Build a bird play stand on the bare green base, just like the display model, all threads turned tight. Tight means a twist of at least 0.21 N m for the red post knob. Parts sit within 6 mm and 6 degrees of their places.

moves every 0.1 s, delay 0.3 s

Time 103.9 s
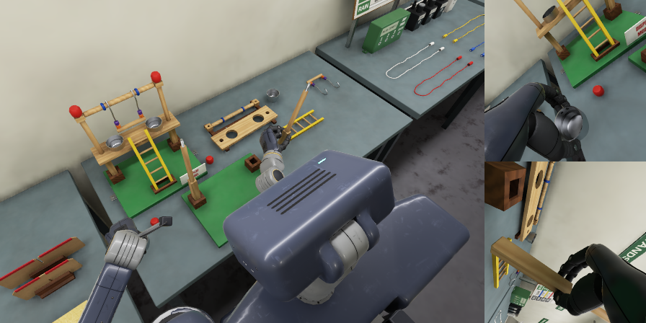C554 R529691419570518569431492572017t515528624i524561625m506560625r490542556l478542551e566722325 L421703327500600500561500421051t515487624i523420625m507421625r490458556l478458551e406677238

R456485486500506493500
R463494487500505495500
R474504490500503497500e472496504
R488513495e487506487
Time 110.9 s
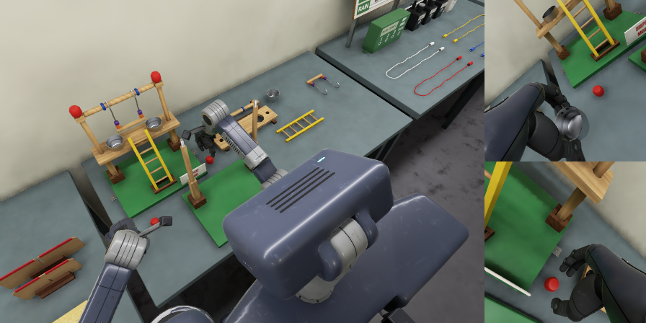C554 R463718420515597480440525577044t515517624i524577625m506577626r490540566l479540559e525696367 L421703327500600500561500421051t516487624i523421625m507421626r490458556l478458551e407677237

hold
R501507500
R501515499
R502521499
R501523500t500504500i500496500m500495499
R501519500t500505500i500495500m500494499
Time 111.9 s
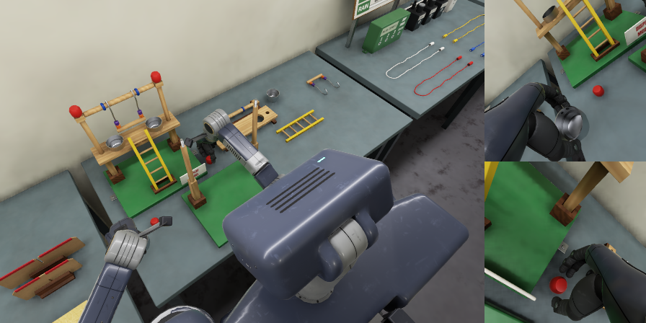C554 R463729421515597481440525577036t515521624i524573625m506572625r490540566l479540559e527700364 L421703327500600500561500421051t515487624i523421625m507421626r490458556l478458551e407677238

Rt500504500i500495500m500495500
Rt500501500i500495500m500499500
R502499500500499500500t500499500i500494500
Rt500504499i500499499m500498499 Lt502486498
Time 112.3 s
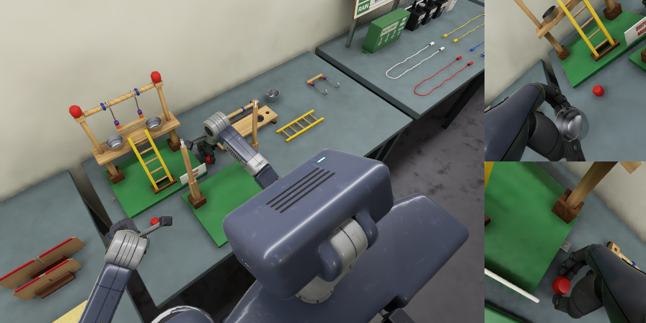C554 R463730421515597480441525577028t515524624i524567625m506567625r490540566l479540559e527700363 L421703327500600500561500421051t514487624i523421625m507421626r490458556l478458551e407677238

Rt501510498i499498499m500495499r500500498l500500499
R501497499t501509498i499499499m500496499r500500497l500500497 L501498498
R501487499t501507499 L499493493500501500500
R501473499500499500500t501507499i499496499m500495498r500500497 L495486486500502500500
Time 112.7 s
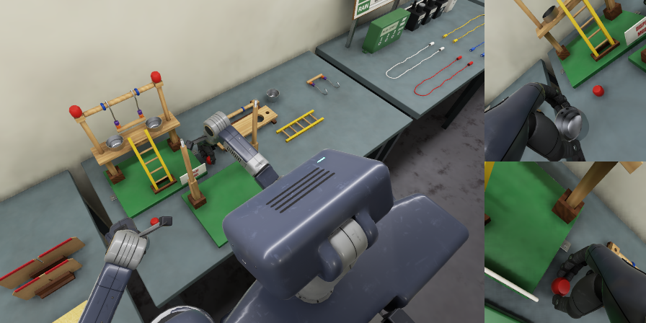C554 R463730421515597481441525577026t515523624i524563626m506566625r490540566l479540559e527700364 L421703327500600500561500421051t514487624i523421625m507421626r490458556l478458551e407677238

R504456495502494500500t501509499i499495499r500500497l501501498 L491476476500503500500
R507446489504488500500l501501498e500488512 L488467467500503500500
R511446482507480500500t500510498r500500497l500501498 L488460462500502500500
R515453477508474500500t501511497i499495498m499494497l500500498 L489455462e507479471
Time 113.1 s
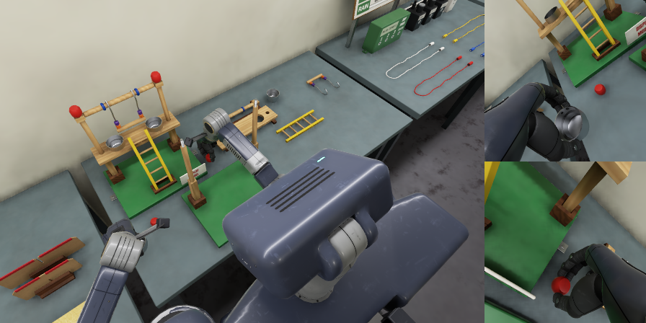C554 R463724421515597481440525576024t515525624i524565625m507565626r490540563l479540556e527699365 L420700324500600500560500420051t515487624i523421625m507421626r490458556l478458551e407676234

R515460476508471499500t501512497i499494498m499493497r500500497l500500498 L492453468500499500500e503475479
R514465478508471498500t501512497l500501498 L494454475500498500500e500474487
R511472481507471495500r499501498l500501498 L495464482499498499500
R509480484505471492500 L497477489499498499500
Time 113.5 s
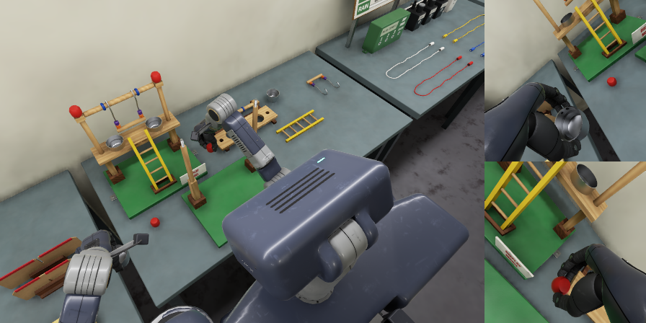C554 R468702414518598495421518559024t515526624i523564625m506565625r491540560l479541554e528696368 L414684309500600500558500418051t515487624i523421625m507421626r490458556l478458551e411669220

R504491489503472489500 L499488495
R502501490501474487500t500512497r500501499
R509506479498475490500e512493512
R518508465495475493500e533494519
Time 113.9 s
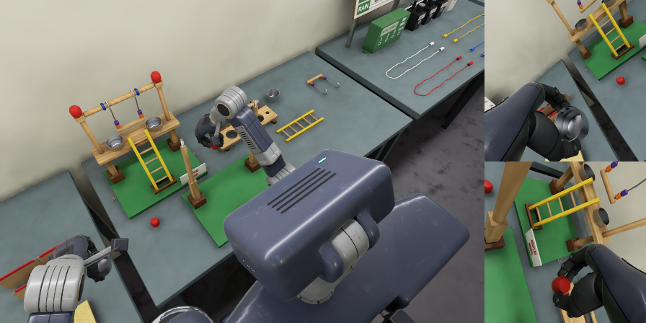C554 R472690406523596515404519522023t515526624i523564625m506565625r490541557l478542552e529693372 L412669300500600500560500420051t515487624i523421625m507421626r490458556l478458551e411660216

R527508454492476497500e544495519
R532508447489478500500r500501499e545500512
R533507446488480502500e542503506
R531506448488482502500e539501503
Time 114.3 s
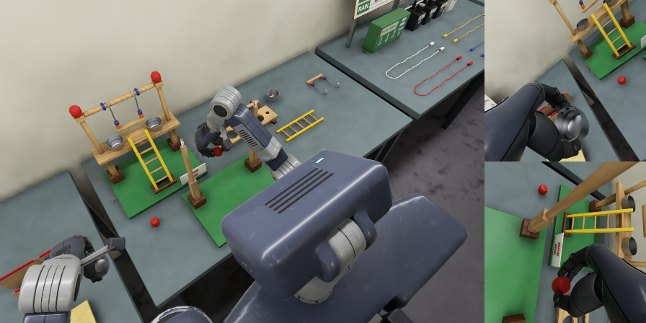C554 R476692398530592524407534484023t515526624i523564625m506565625r490542557l478542551e535689378 L411668300501600500560499420051t515487624i523421625m507421626r490458556l478458551e411660216

R525505457490485501500e531499502
R517503470493490501500e522498502
R509501484496495501500e512499501
R504500494
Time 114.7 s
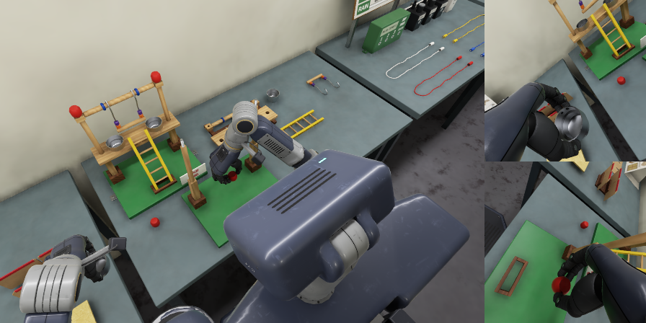C554 R489695375522596519417529451023t514526624i523564625m506565625r490543556l478542551e553689381 L412667300501600500560499420051t515487624i523421625m507421626r490458556l478458551e411660216

hold
R501499499499500500500
hold
hold
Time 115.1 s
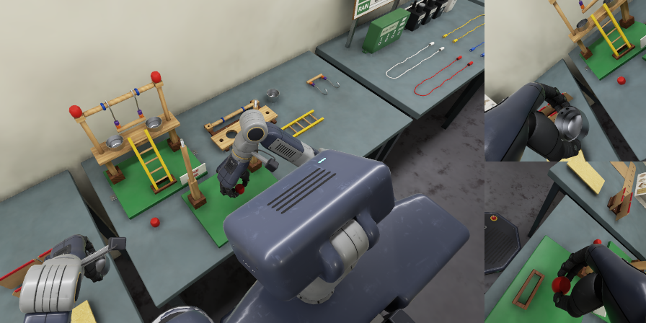C554 R493696367519597515423525442023t514526624i523564625m506565625r490543556l478542551e560689382 L412668300501600500560499420051t515487624i523421625m507421626r490458556l478458551e411660216

hold
hold
L502499499
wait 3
B500498500
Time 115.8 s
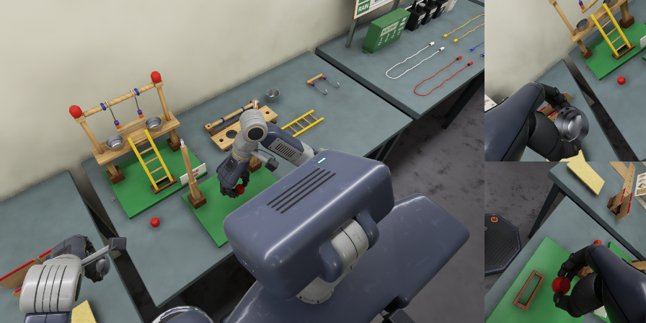C554 R493696366519597514423524441023t514526624i523564625m506565625r490543556l478542551e559689382 L412668300501600500560499420051t515487624i523421625m507421626r490458556l478458551e411660216

B500493500
R502500500 B500486500
B501480500
L505498502500500501500 B501474500
B501468500
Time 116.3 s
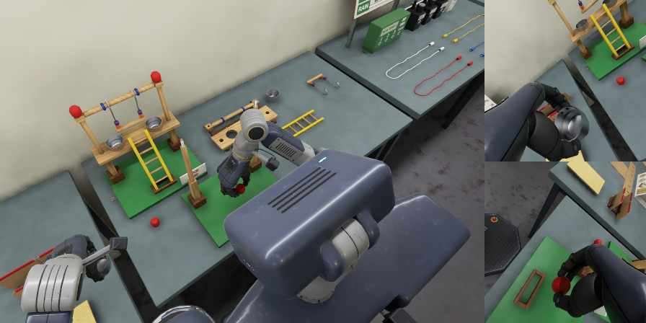C554 R495696368520597515423524441023t514526624i523564625m506565625r490543556l478542551e562689383 L413668301501600500560499420051t515487624i523421625m507421626r490458556l478458551e413660218

B501462500
B501458500
B501453499
B502448499
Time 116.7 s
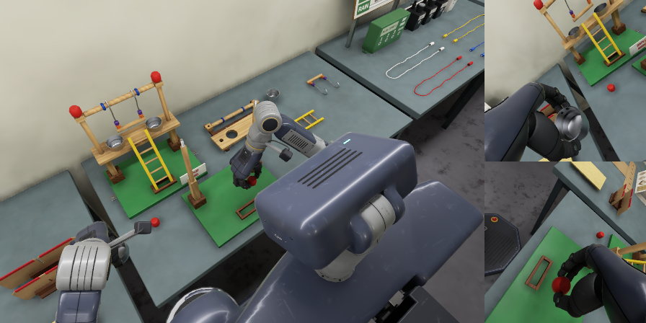C554 R504696375519597514423524441023t514526624i523564625m506565625r490543556l478542551e569689389 L423668309500600500560500420051t515487624i523421625m507421626r490458556l478458551e420659224

B502444500
B502440500
B502437500
B502434500
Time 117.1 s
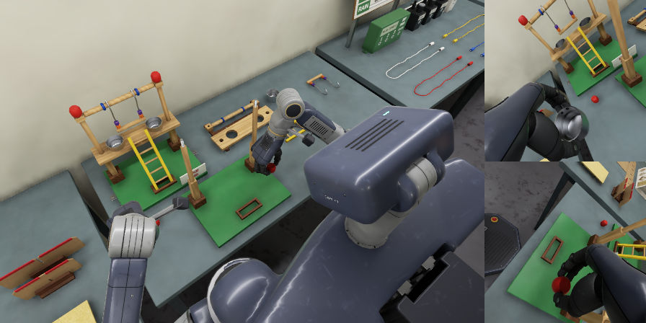C554 R521696389519597514423524441023t514526624i523564625m506565625r490543556l478542551e585689402 L440668322500600500560500420051t515487624i523421625m507421626r490458556l478458551e436659237

B502432500
B502429499
B502428499
B503427500
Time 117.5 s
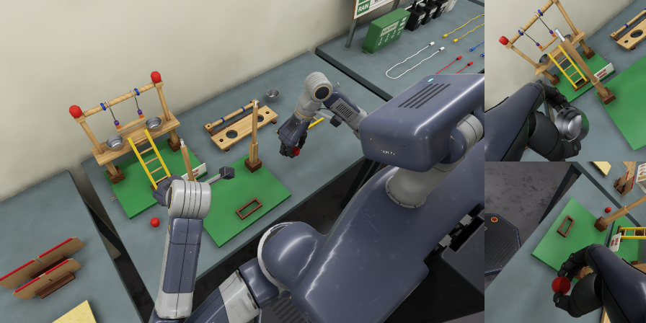C554 R543696406519597514423524441023t514526624i523564625m506565625r490543556l478542551e606689419 L462668340500600500560500420051t515487624i523421625m507421626r490458556l478458551e457660254

B503427500
B502428500
B502429500
B502429500
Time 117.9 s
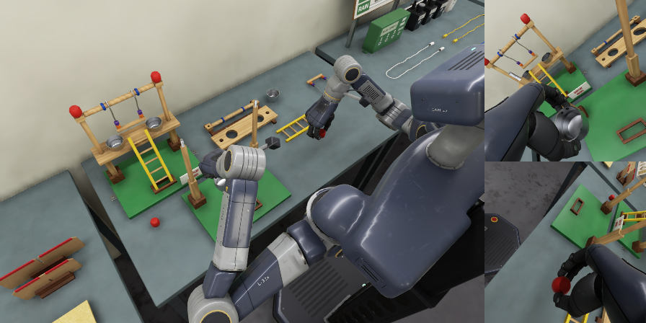C554 R568696427519597514423524441023t514526624i523564625m506565625r490543556l478542551e631689439 L487667360500600500560500420051t515487624i523421625m507421626r490458556l478458551e482660274

B502431499
B502433499
B502436500
L500500499t501486499m500507498 B502440500
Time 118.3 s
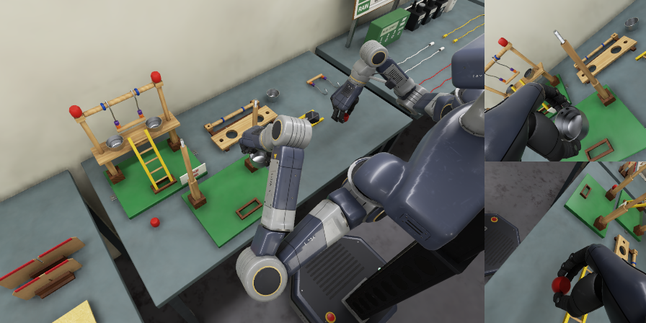C554 R593696446519597514423524442023t514526624i523564625m506565625r490543556l478542551e656689459 L511667380500600500560500420051t515487624i523421625m507421626r490458556l478458551e507660293

B502444500
B502447500
B501451500
B501457500
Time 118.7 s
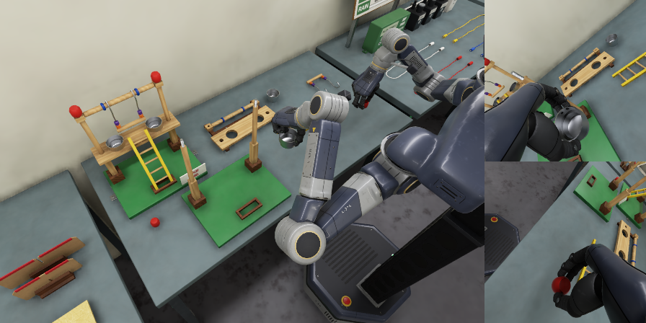C554 R617696466519597514422524442023t514526624i523564625m506565625r490543556l478542551e683689480 L535667399500600500560500420051t515488624i523421625m507421625r490458556l478458551e533660315

B501462500
B501468500
B501473500
B501479499
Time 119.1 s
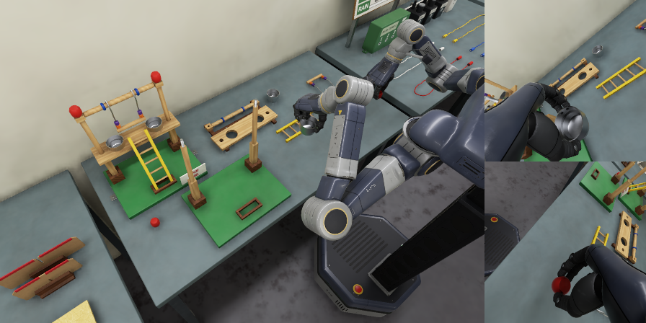C554 R631696476519597514422524442023t514526624i523564625m506565625r490543556l478542551e695689490 L549667410500600500560500420051t515488624i523421625m507421625r490458556l478458551e545660325

Rt499512497 B501485499
B500492500
hold
hold
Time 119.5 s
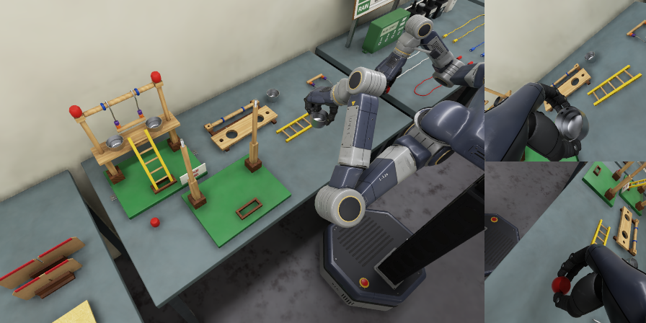C554 R639696483519597514422524442023t514526624i523564625m506565625r490543556l478542551e704689497 L558667418500600500560500420051t515488624i523421625m507421625r490458556l478458551e555660332

hold
hold
Rt502512497
hold
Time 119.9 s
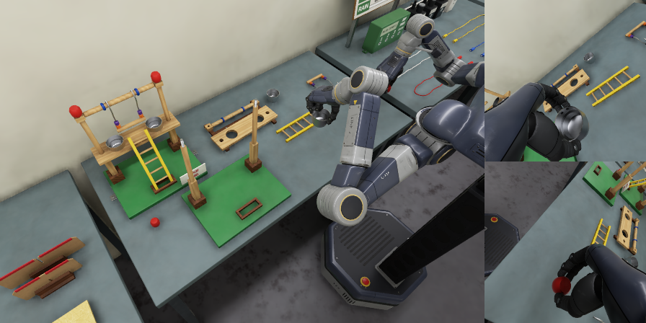C554 R640696484519597514422524442023t513526624i523564625m506565625r490543556l478542551e706689499 L558668418500600500560500420051t515488624i523421625m507421625r490458556l478458551e557660334

hold
hold
L494505505
L486511513
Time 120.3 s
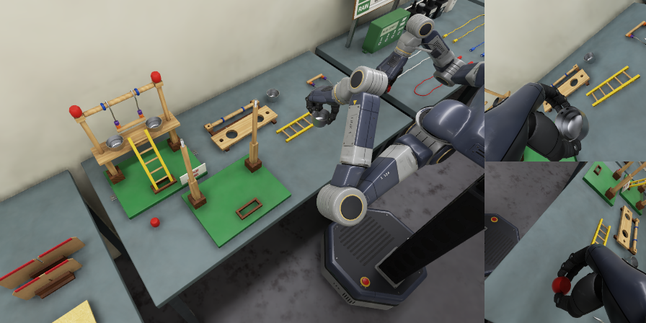C554 R640696484519597514422524442023t513526624i523564625m506565625r490543556l478542551e706689499 L558668418500600500560500420051t515488624i523421625m507421625r490458556l478458551e556660334

L477519524
L468525532e492512520
L464530537e492512522
L463531539e492512525
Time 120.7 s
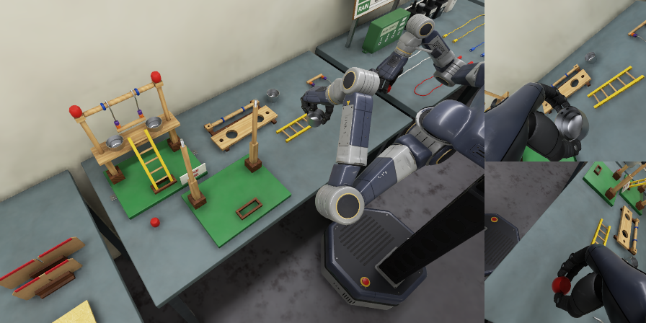C554 R640696484519597514422524442023t513526624i523564625m506565625r490543556l478542551e706689499 L554671422500600500560500420051t515488624i523421625m507422625r490458556l478458551e556661335

L465532541e491510529
L467532543501499501500e491509533
L468531545e492509537
L468530546e493506540
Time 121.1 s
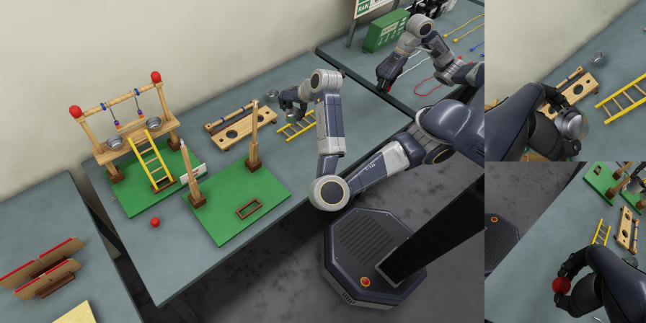C554 R640696484519597514422524442023t513526624i523564625m506565625r490543556l478542551e706689499 L537684438501600499560499420051t515488624i523421625m507422625r490458556l478458551e552666345

L468529547501499501500e495505541
Rt503512498 L469528546e497504544
L474530540e500505539
L480532530e503508530
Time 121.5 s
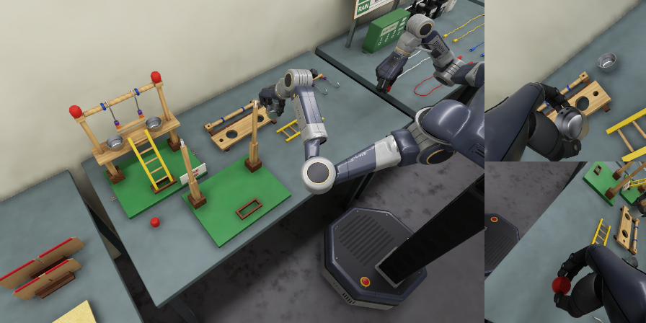C554 R640696484519597514422524442023t513526624i523564625m506565625r490543556l478542551e706689499 L523698458501600499560499420051t515488624i523421625m507422625r490458556l478458551e548670360

L489530516e504510517
L497524505
L501512500t500485498
Rt500512497 L502503499
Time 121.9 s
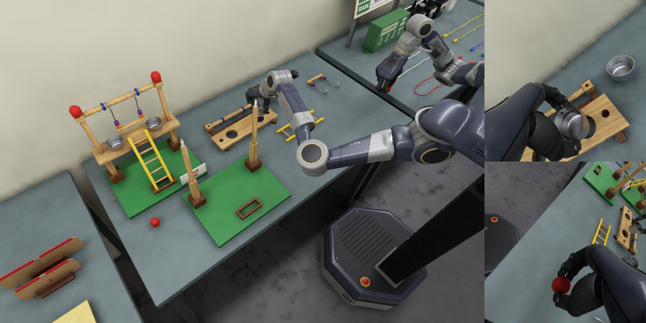C554 R640696484519597514422524442023t515526625i523564625m506565625r490543556l478542551e706689499 L512713474501600499561499421051t515488624i523421625m507421625r490458556l478458551e548672377

hold
L501499500
L501499500500500501500
hold
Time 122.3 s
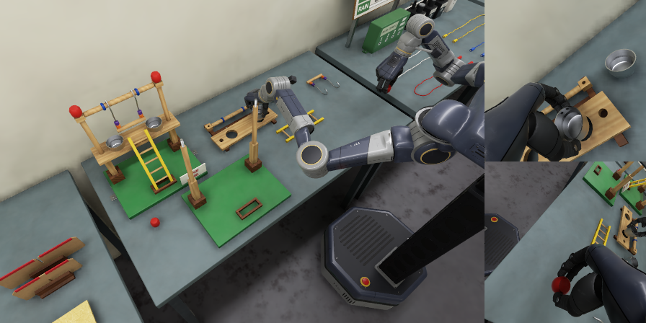C554 R640696484519597514422524442023t514526625i523564625m506565625r490543556l478542551e706689499 L512718474500600500561500421051t515488624i523421625m507421625r490458556l478458551e549675378

L501500499500500499500
L500502499499500497500
L501504500499500497500
L501504500
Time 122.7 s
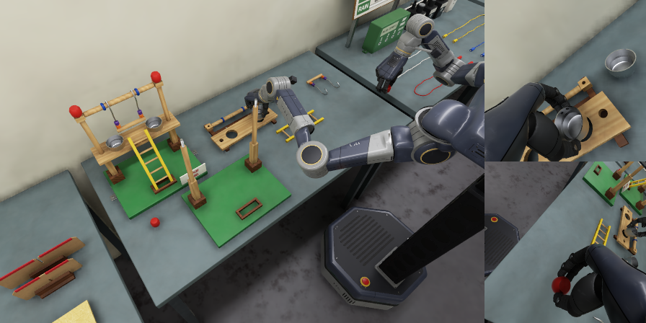C554 R640696484519597514422524442023t514526625i523564625m506565625r490543556l478542551e706689499 L512718474500600500561500421051t515488624i523421625m507421625r490458556l478458551e549675378

L501504499
L500504499
L500504499
L501504499
